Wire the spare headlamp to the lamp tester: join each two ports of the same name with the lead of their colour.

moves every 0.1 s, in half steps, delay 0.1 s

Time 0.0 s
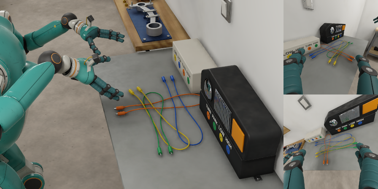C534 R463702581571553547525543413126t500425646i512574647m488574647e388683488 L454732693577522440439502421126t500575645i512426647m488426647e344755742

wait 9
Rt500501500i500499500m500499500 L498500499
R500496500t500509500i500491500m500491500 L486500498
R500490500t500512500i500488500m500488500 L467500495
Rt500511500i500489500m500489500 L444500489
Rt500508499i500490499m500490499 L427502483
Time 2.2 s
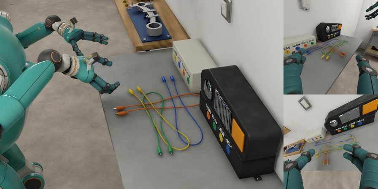C534 R463701581571553547525543413069t500451646i512537639m488537639e388683488 L437732690577522441439502421126t500575645i512426647m488426647e327754740

R499500502502500501500t500509490i500490497m500490497
R496500505505498502500t500512487i500494499m500494499
R493500510508496506500t500511490i500495500m500495500
R491500516512494507500t500508494i500495500m500495500
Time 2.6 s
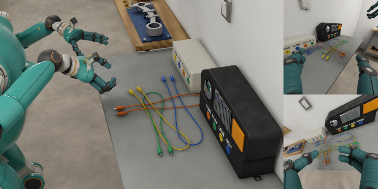C534 R463701582570552548526545414043t500464636i512525631m488525631e388683488 L437733690577522441439502421126t500575645i512426647m488426647e327754740

R489500519516492509500t500506498i500496500m500496500
R486498522521490511500t500505500e501520498
R484492526525490513500t500506500e503524497
R483488530529488515500t500505499i500499499m500499499e502522496
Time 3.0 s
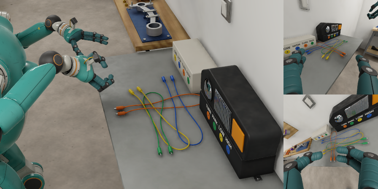C534 R460701586563551558526557422029t500473629i512520631m488520631e388686487 L437733690577522441439502421126t500575645i512426647m488426647e327754740

R482482531534488517500t500502500i500500499m500500499e502524496
R481474533540488518500t500502499i500498499m500498499e502530496
R481466533545486517500t500505497i500495498m500495498e504530500
R484458532548488519500t500501500i500500501m500500501e507534499
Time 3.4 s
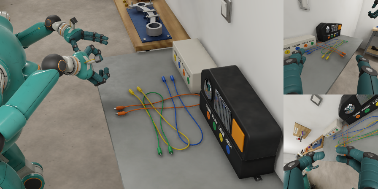C534 R456696593552541575524578442024t500478629i512519630m488519630e389691487 L437732689577522441439502421126t500575645i512426647m488426647e327754740

R488444527552488521500i500502501m500502501
R493440521556488522500
R500432515560492522500e514540504
R508428506563494525500e516538507
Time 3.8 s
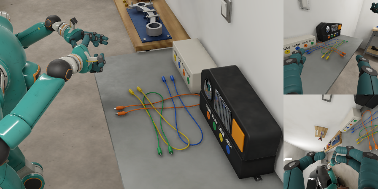C534 R453684600539515591514597478023t500479629i512519630m488519630e391699487 L437733690577522441439502421126t500575645i512426647m488426647e327754740

R519426497564496528500e522542510
R532430488565498531500e526544511
R545438478565500535500e529542515
R556448472566502540500
